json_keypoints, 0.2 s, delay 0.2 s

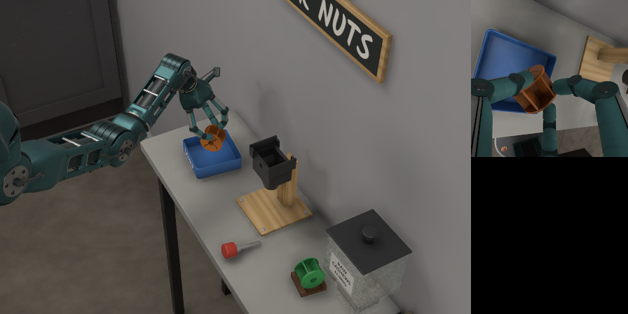R 703 158 134, 28 -41 -87, -44 -86 26, 35, tips 0 -31 152, 12 7 146, -28 16 152. Base. Camera -126 -974 1343, 45 57 -69, 78 -62 0
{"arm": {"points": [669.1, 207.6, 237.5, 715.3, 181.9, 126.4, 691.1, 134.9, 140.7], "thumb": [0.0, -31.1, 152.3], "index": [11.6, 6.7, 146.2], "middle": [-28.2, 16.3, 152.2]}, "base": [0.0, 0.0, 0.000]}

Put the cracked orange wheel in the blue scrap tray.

{"arm": {"points": [666.6, 220.3, 223.0, 712.1, 191.3, 114.0, 695.9, 155.8, 124.1], "thumb": [0.0, -17.0, 147.8], "index": [11.8, 6.9, 146.2], "middle": [-11.4, 6.1, 145.9]}, "base": [0.1, 0.0, 0.000]}
